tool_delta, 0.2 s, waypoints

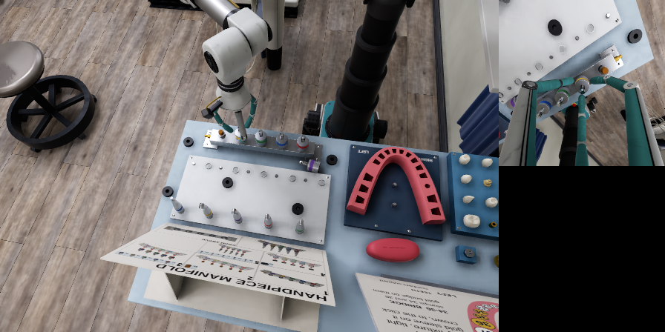R -87 800 513, 0 100 0, -27 0 96, 39, tips 0 -26 200, 23 13 199, -23 13 199. Base. Camera 868, -7 89 45, 100 8 0

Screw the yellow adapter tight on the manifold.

R499500509500500501493t500505500i496498500m504498500 B500500500
